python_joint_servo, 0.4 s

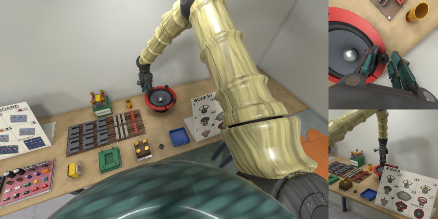R joints 113 9 20 81 -36 -39 94, 855 -149 133, 0 0 -100, 91 42 0, 37. Torso joints 785. Base. Head -19 52. Camera 121 -26 847, 58 -20 -79, -33 -94 0
arm.servo_j([1.965, 0.152, 0.344, 1.411, -0.627, -0.675, 1.647])
arm.gripper.move(0.037)
torso.move(0.785)
base.move(0.000, 0.000, 0.000)
head.move(-0.334, 0.908)

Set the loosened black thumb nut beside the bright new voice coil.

arm.servo_j([1.996, 0.054, 0.214, 1.410, -0.379, -0.626, 2.271])
arm.gripper.move(0.019)
torso.move(0.784)
